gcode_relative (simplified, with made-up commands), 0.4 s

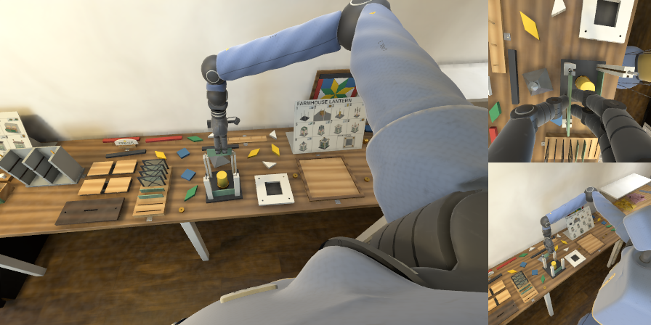R 762 -202 218, -5 6 -100, -96 29 7, 0, tips 0 -11 176, 15 10 178, -15 10 177. Base. Camera 129 -38 898, 58 -26 -77, -40 -91 0

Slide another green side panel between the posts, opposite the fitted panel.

G91 G1 X1.1 Y2.8 Z-7.1 A-2.0 B0.6 C0.0 S0.0
M100 (base) 0.0 -0.1 0.0
